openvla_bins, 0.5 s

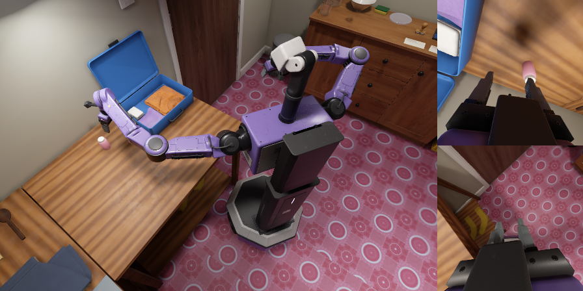R 267 -404 1366, -22 16 96, 91 -32 26, 31. L -544 -107 1235, -25 47 85, -30 80 -53, 69. Base. Camera 1085, -3 -55 -83

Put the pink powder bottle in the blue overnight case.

128 128 128 128 128 128 85 103 162 125 128 123 122 187 128 128 128
